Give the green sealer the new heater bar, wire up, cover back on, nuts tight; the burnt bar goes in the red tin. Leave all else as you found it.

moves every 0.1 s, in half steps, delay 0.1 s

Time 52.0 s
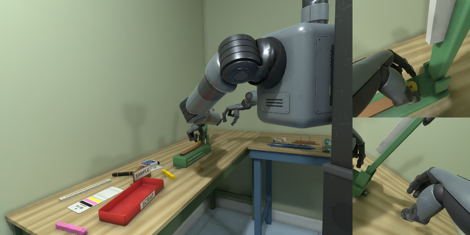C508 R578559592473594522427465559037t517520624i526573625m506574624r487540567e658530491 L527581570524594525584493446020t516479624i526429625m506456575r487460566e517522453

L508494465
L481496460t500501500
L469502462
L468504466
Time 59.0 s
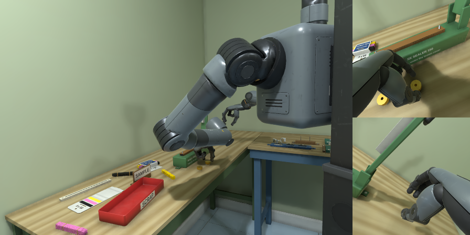C508 R578559592473594522427466559037t517520624i526573625m506574624r487540567e658530491 L532594524524594524584493446019t517478623i526429625m506456573r487460565e494538419

R495502485 L459428469499496521500m500500501r500500501e471468500
R484508466 L450428464499496525500e470468497
R471516443500496500500 L445438460499496525500e472470491
R459518427500494500500 L439446456499494525500e470470483
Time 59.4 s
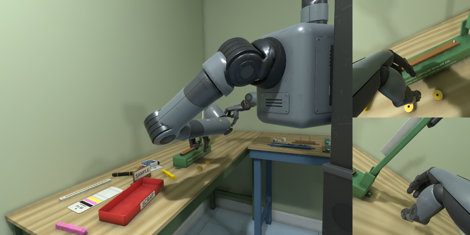C508 R575560588473594522427466559037t517520624i526573625m506574624r487540567e658531490 L522577517507597524585507448019t517478623i526429625m506456575r487460567e488532417

R453522416500494500500 L433460452499494525500e469470477
R450524413500494500500 L429474448499496525500e469470468
R450522418499494498500 L425484445499496525500e471470463
R446520419497494499500 L426486447499496525500e475468461
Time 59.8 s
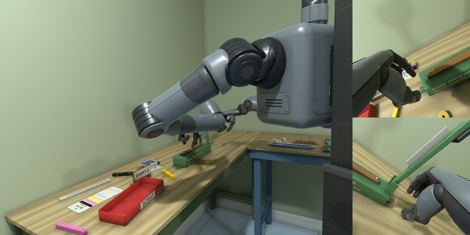C508 R565564571473594521424466555037t517520624i526573625m506574624r487540567e660539483 L506569506489597523585521451019t517478623i526429625m506456575r487460567e480525409

R442518424497494499500 L424486448499496525500e477466460
R432516432499494498500 L424486448498494523500e477464462
R424512439498494496500 L432490450499494521500e482468467
R419510446496494495500 L446492461500496518500
